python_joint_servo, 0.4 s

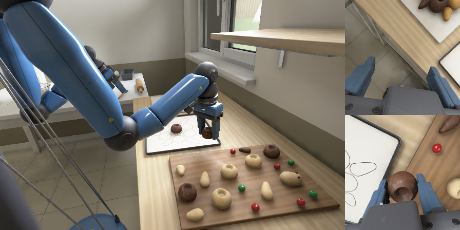R joints 11 14 103 -1 -113 -13, 508 -299 88, 6 -2 -100, 3 -100 2, 50. L joints 6 -9 140 0 -100 0, 438 251 173, 52 5 -85, 10 -100 0, 94. Torso joints 680. Base. Camera 12 -675 459, 59 68 -43, 74 -67 -6
right.servo_j([0.189, 0.239, 1.801, -0.009, -1.977, -0.226])
right.gripper.move(0.050)
left.servo_j([0.102, -0.152, 2.451, 0.003, -1.749, -0.003])
left.gripper.move(0.094)
torso.move(0.680)
base.move(0.000, 0.000, 0.000)

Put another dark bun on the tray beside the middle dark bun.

right.servo_j([-0.039, 0.297, 1.717, -0.001, -1.976, -0.053])
left.servo_j([0.103, -0.153, 2.451, 0.004, -1.749, -0.003])
